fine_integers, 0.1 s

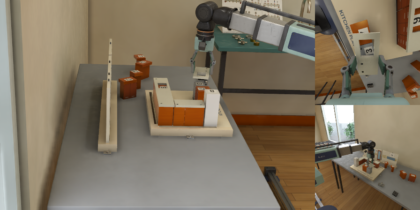R 574 -318 124, 0 0 -100, 98 -21 0, 58. Camera 896 1551 717, -8 -93 -37, -100 6 5
57394,-31836,12445,24412,19720,-24,5762

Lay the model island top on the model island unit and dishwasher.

57239,-29467,12087,22531,21882,34,4776
